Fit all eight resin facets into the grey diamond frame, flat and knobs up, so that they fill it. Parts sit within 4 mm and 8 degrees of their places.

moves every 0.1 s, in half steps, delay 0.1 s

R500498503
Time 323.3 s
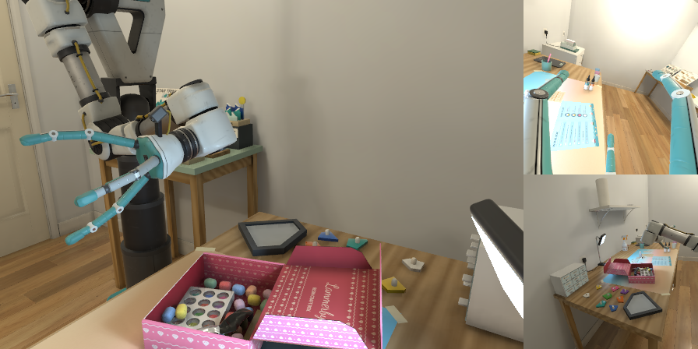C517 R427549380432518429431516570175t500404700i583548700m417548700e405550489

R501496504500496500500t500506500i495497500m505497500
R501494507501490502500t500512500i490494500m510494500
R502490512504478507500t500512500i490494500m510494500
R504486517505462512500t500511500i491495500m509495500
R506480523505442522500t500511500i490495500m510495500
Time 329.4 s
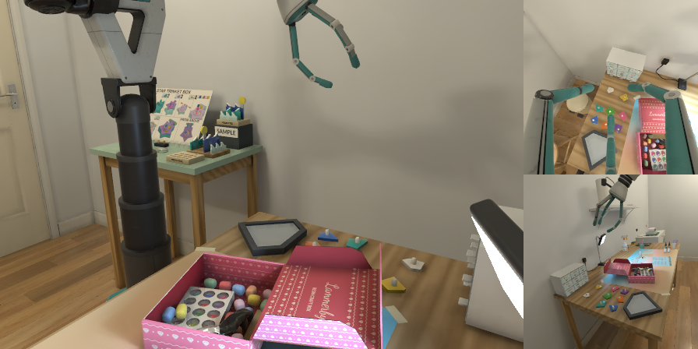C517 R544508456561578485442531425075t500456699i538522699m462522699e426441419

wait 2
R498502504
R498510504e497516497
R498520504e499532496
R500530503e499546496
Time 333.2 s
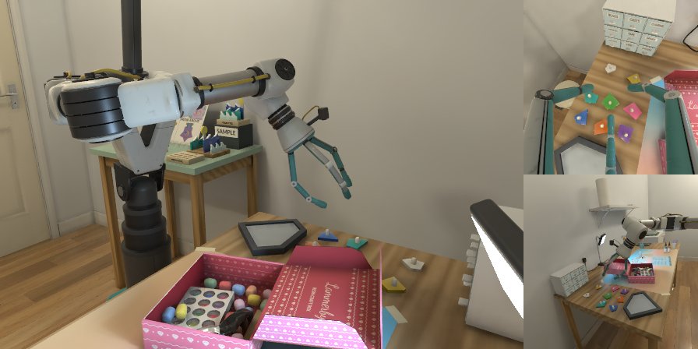C517 R544578456560578486441532425075t500456699i538522699m462522699e433523409

R500550503e516570482
R500550503e517572480
R500546503e519574479
R498540504e520572481
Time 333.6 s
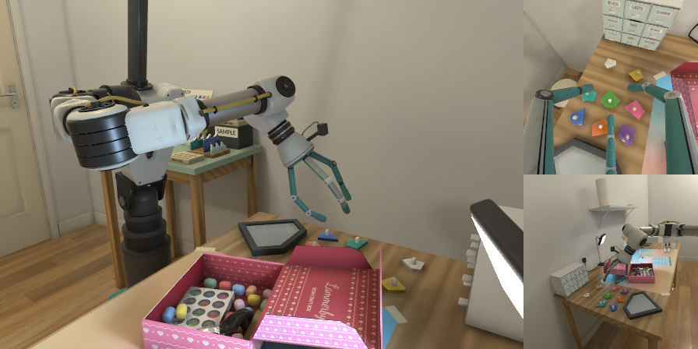C517 R545587456561578486441532425075t500456699i538522699m462522699e436534406

R498532504499500498500e517562483
R498520504e511548488
Re508532494
R498502504
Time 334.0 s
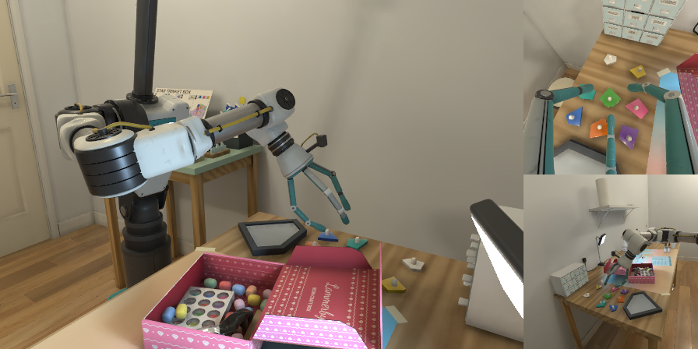C517 R544592456561578485442532425075t500456699i538522699m462522699e438543403

hold
hold
hold
R499500490508490504500t500505500i495497500m505497500
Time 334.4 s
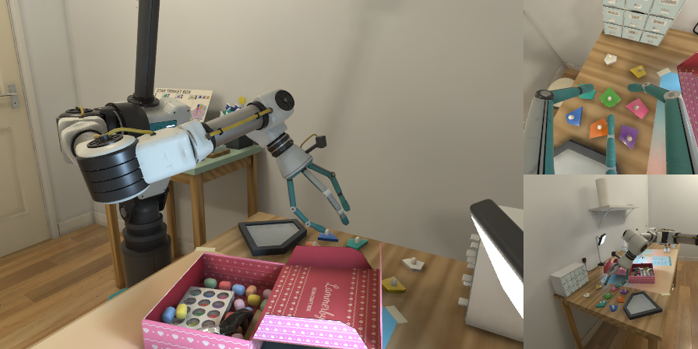C517 R544592456561578485442532425075t500456699i538522699m462522699e439545403

R499500474520480512500t500511500i491494500m509494500
R501498445534460529500t500512500i490494500m510494500
R504498421543444545500t500512500i490494500m510494500
R510512409539436556500t500512500i490494500m510494500
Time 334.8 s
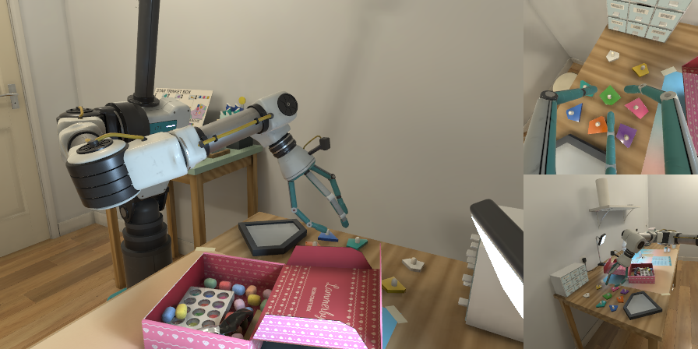C517 R544593454557582497446534423057t500465699i530517699m470517699e435547400

R512532409528434562500t500512500i490494500m510494500
R511552429515440555500t500502500i499500500m501500500
R506566448503452541500t500509497i488493496m512493496
R502558467498468525500t500502500i498499500m502499500
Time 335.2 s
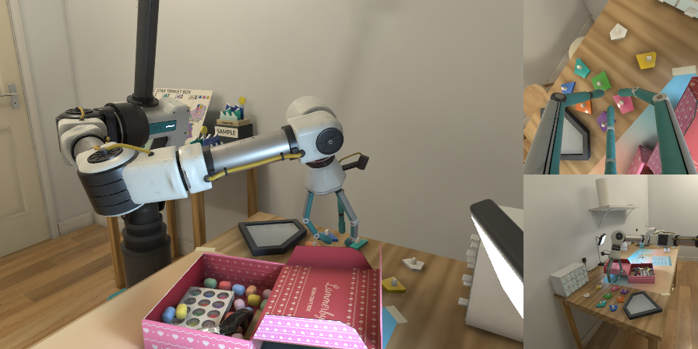C517 R543598441523594526463534413032t500479699i520511699m480511699e441550405

Rt500503501i497498501m503498501
Rt500498501i501501501m499501501
R497504500497498503500t500514495i482490493m518490493
Rt500502500i499499500m501499500
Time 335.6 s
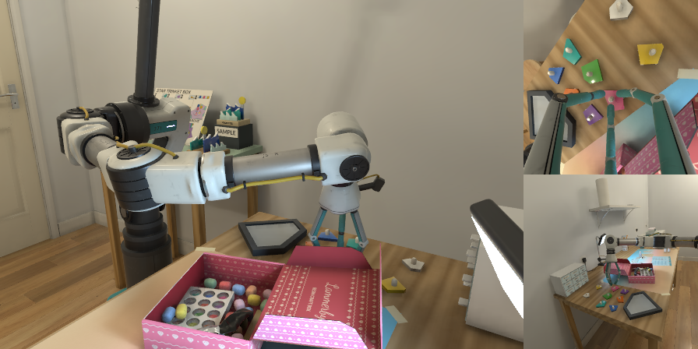C517 R542606437509595529472530409025t500481699i517510699m483510699e448551409

Rt500508498i490494497m510494497
Rt500493503i509505504m491505504
hold
hold
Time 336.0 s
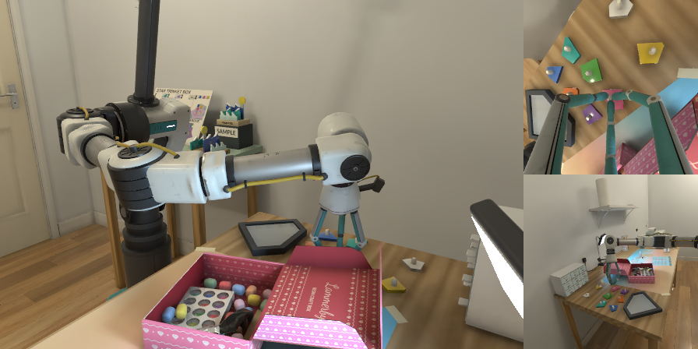C517 R542606437508596528472529409006t500488697i507504697m493504697e448550410

hold
hold
R493508504
R487518506
R482528507
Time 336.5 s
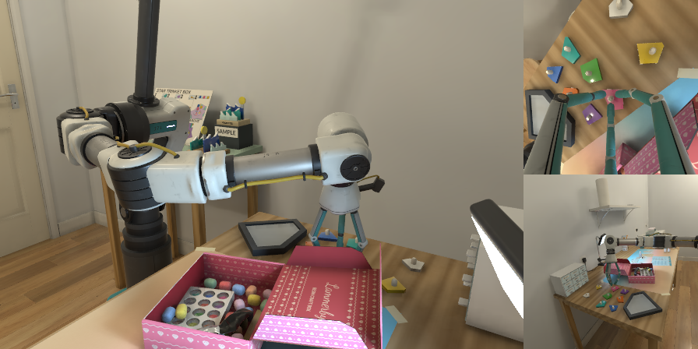C517 R542606437508596528472529408021t500483699i515508699m485508699e448551409

R484532508
R488528507
R492520506t500502500i498499500m502499500
R495512504t500504500i496498500m504498500
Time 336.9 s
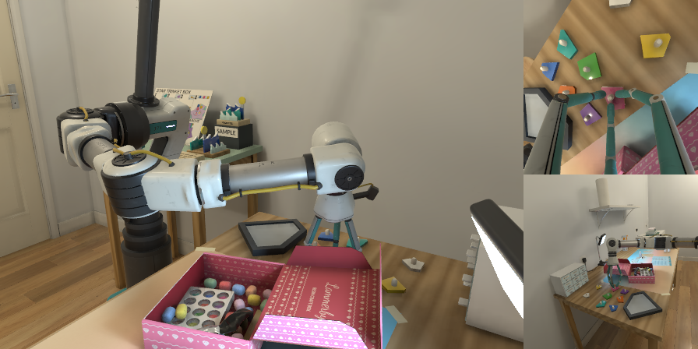C517 R540611438508596528472529409021t500483699i515508699m485508699e445554408

R498508504
Rt500504500i496498500m504498500
R500502503t500504500i496498500m504498500
Rt500504500i496498500m504498500
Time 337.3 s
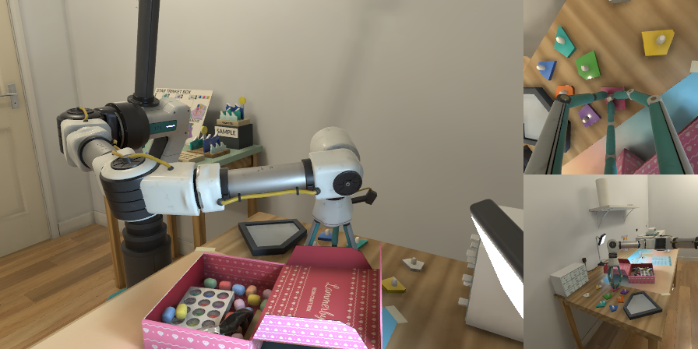C517 R539613438508596528472529409012t500487699i511506699m489506699e445555408

Rt500499500i501500500m504498500
Rt500503498i496497498m504497498
Rt500506498i493496497m506496497
Rm505497497
Rt500505499i495498499m503499499
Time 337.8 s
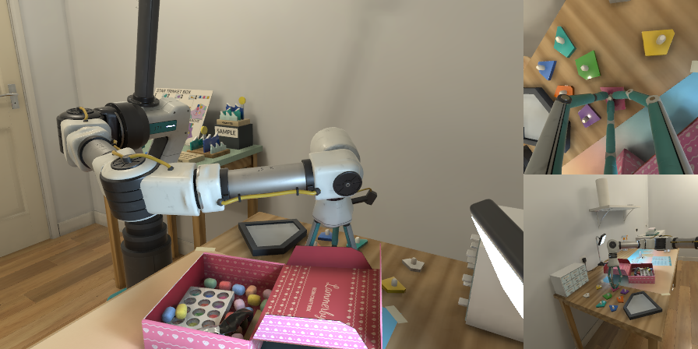C517 R539613438508596528472529409008t500488699i509505699m492505699e445555408

R500496503t500504499
R500478503m504498499
R498456504500502500500i495497498
R494438515499512498500i495496498m505497498
R487432532499528498500
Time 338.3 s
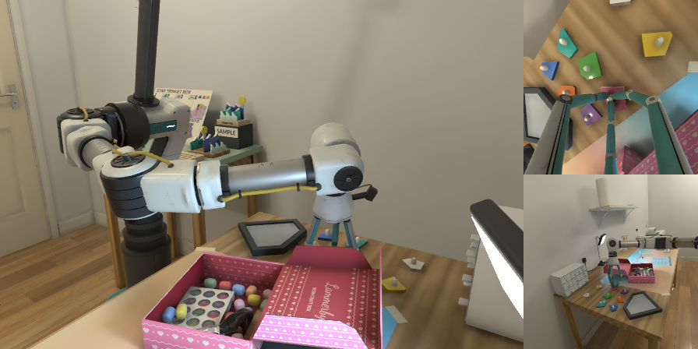C517 R539610438508596528471529409009t500489699i509506699m491506699e445554408

R473450561500558500500m505496498
R462470589500584500500t500504499i494496498
R453486609500604500500
R449494620500614500500t500505498
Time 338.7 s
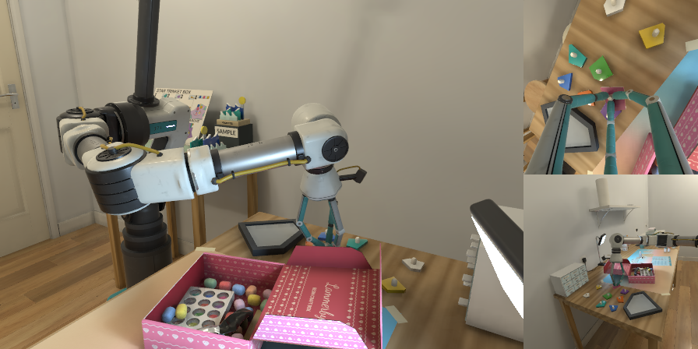C517 R536603447517596523444528422009t500489699i509505699m491505699e441550405

R450496625502618499500m506497498
R452498626502618499500
R452500626503618500500
R451498629503622500500
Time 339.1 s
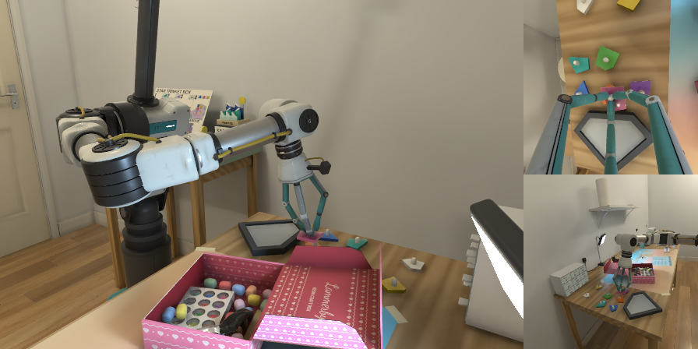C517 R529602465528596508409529470008t500489699i509505699m492505699e440547404

R453500631502624499500e592476579
R458498624502618499500e598480593
R460498611500606500500
R471506584500582500500
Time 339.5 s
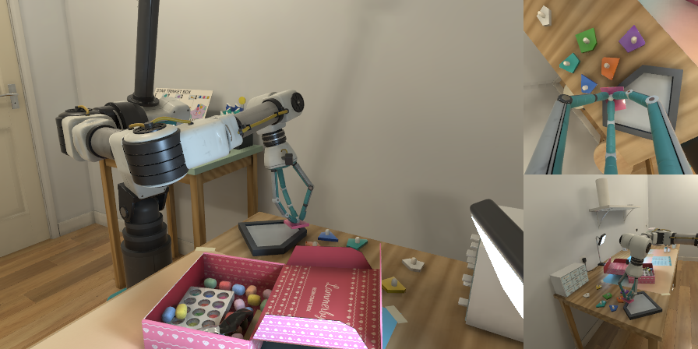C517 R522602484527596490409529531008t500489699i509505700m492505699e453542415

R481514555500554500500
R489522530500530500500
R493526514
R497522505500506500500i493496497m505496498
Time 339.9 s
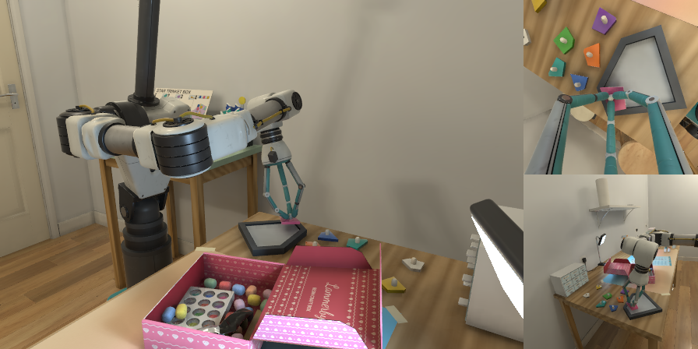C517 R519605492523596483422529556008t500489699i509505700m492505699e463542425

R498514504
hold
hold
hold
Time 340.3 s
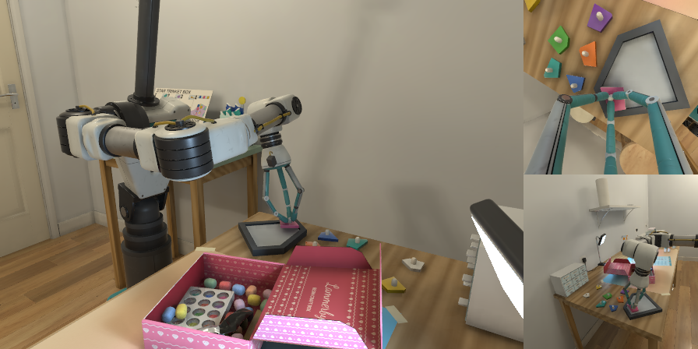C517 R519607492523596482423529557008t500489699i509505699m491505699e463543425

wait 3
R500498503501502502500
R500504503
R500508503
R501510504
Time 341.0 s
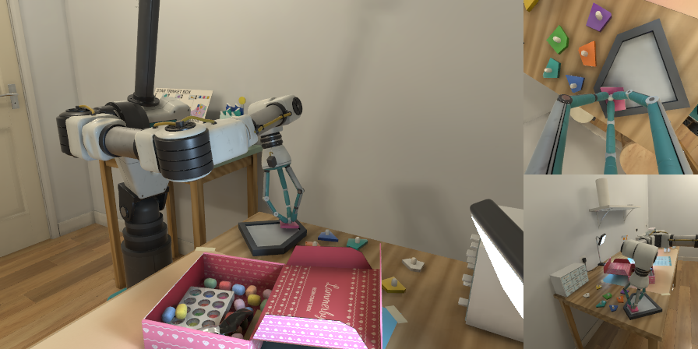C517 R519608492522596483424528558008t500489699i509505699m491505699e463543425

R504508505t500504499i494495497
R508504506
R508502506
R506502508
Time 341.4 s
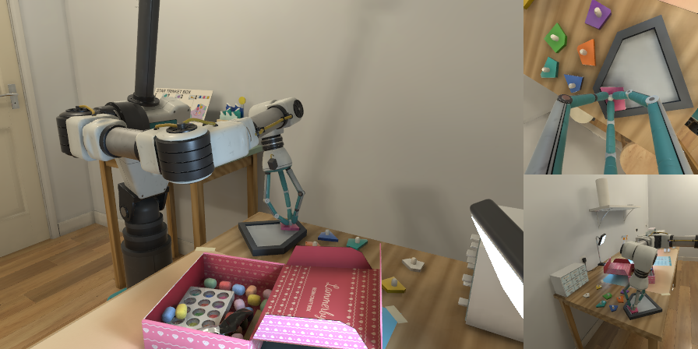C517 R519609493522596483424528558008t500488699i509505699m491505699e464544426

R502502506
R501502504
hold
hold
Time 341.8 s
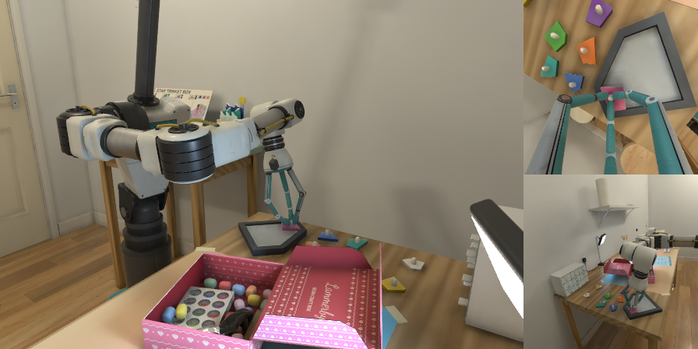C517 R520610493522596483424528558008t500488699i509505699m491505699e464545427

hold
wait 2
R500500500
hold
hold
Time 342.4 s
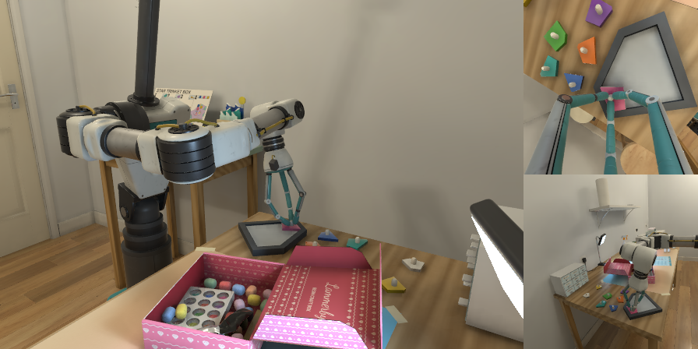C517 R520610493522596483424528558008t500488699i509505699m491505699e464545427

R498498501t500502499i497498499m503498499
R498496501t500499500i500500501m500499500
Ri501500500m499500500
R501494502t500498500i501501500m498501500
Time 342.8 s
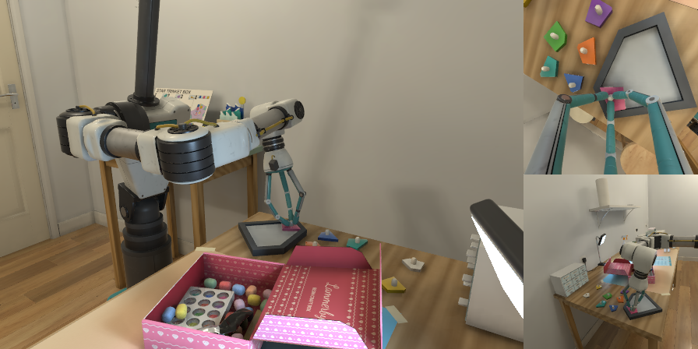C517 R520610493522596483424528558010t500488699i510505700m491505699e464545426

R500492503t500498500i502501499m498501500
R500488503t500497500i503501500m498502500
R500482503t500497500i504502500m496502500
R501476502m497502500
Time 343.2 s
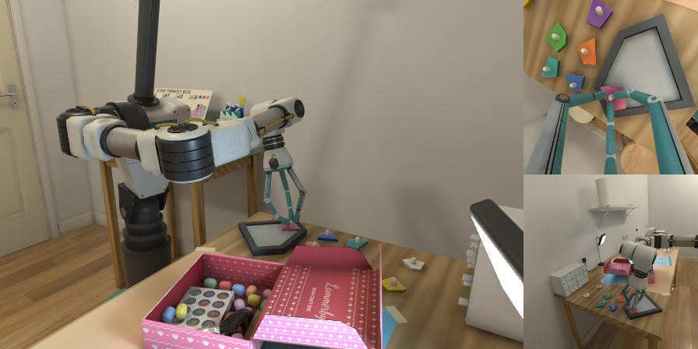C517 R520609493522596483424528558016t500485699i512506699m488507699e464544426

R507472499497498497500i502502500
R516472494494496492500m499501500
R538480486486492483500
R560490476481488474500
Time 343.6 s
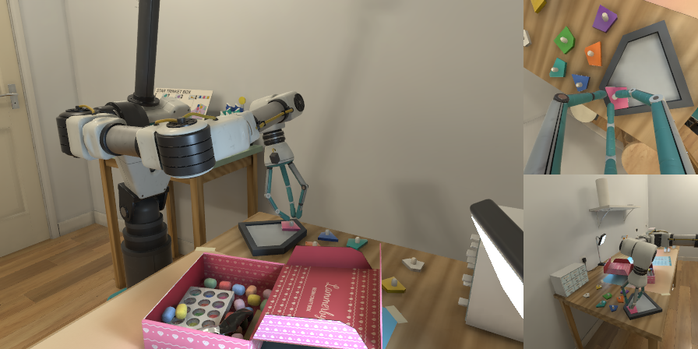C517 R522605492524595481424531557021t500483699i515508699m485508700e464542426

R575502468477484467500
R580510465478484464500
R568514469482486469500
R552514478485490476500
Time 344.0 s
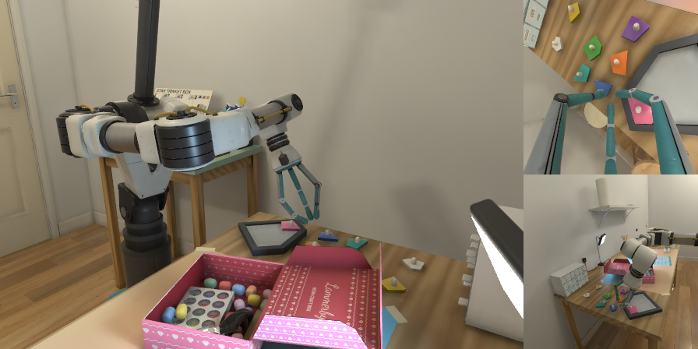C517 R534605486541587473426549546021t500483699i515509699m485509700e464539427

R531508487
R515504496
R506500501497498497500
hold
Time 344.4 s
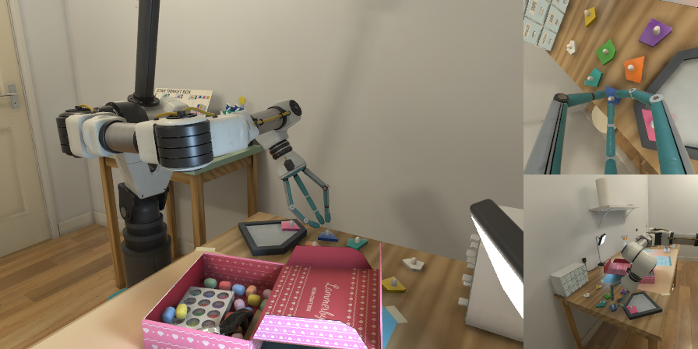C517 R540606484549582471429557541021t500483699i515509699m485509700e464539426

hold
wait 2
R507508505
R515518508
R520528509
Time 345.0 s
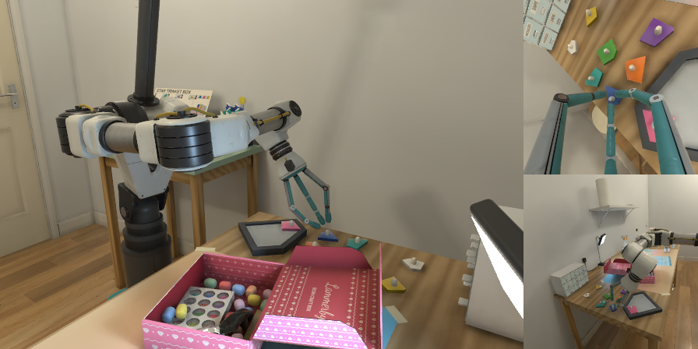C517 R540607484550582471429558541021t500483699i515509699m485509700e464539426

R520532509
R515528508
R508522506t500502500i498499500m502499500
R504514505t500504500i496498500m504497500
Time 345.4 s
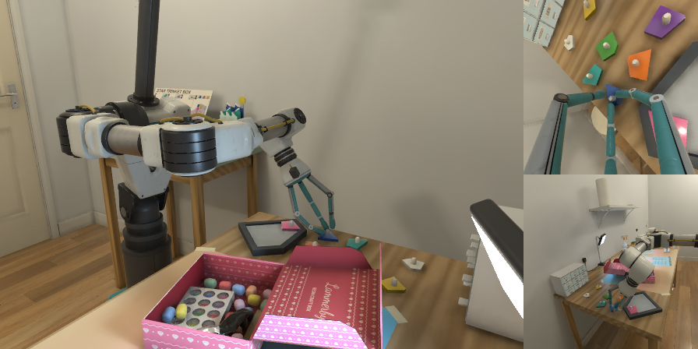C517 R543612485549582471429557541021t500483699i515509699m485509700e465542428

hold
R500504503t500504500i496498500m504498500
Rt500504500i497498500m504499500
Rt500504500i497499500m504499500
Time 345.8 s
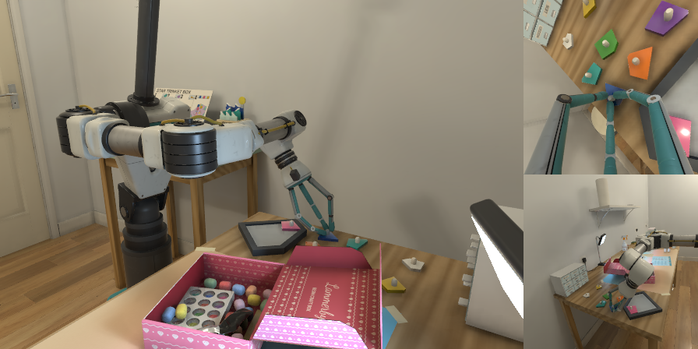C517 R544613485550582471429558541011t500488699i511505699m489505699e466543428

Rt500500501i501502500m500502500
Rt500503498i495498498m505498498
Rt500505497i493497497m507497497
Rt500505498i492497498
hold
R498496501
R500478503
R498456501500498500500
R487436500500484500500
